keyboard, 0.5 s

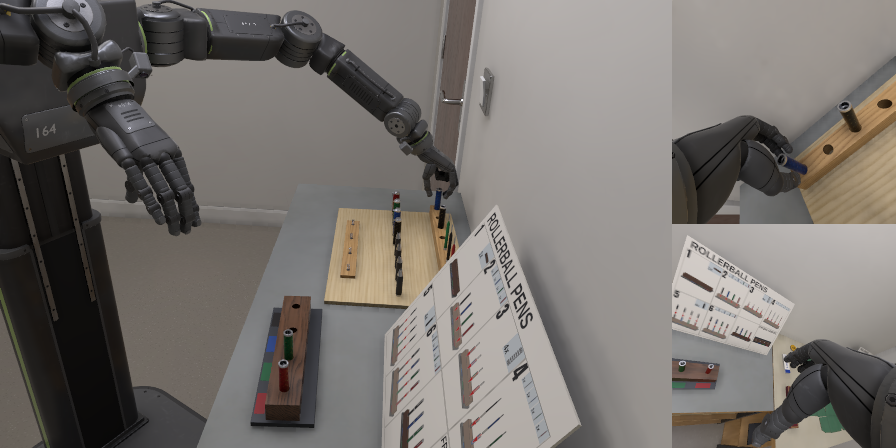R -187 267 543, 0 100 0, 81 0 -58, 81, tips 13 -10 103, 18 89 104, 3 90 105, -11 90 102, -24 88 86. L 255 539 1200, 0 100 0, -100 0 7, 24, tips 12 -21 104, 20 -58 105, 5 -57 105, -9 -34 55, -18 -33 50. Base. Camera 616, 1 46 89, 100 -2 0

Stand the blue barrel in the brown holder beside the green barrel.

L> d1 f1 x10 thumb 1 -5 0 index 0 5 0 middle 0 5 0
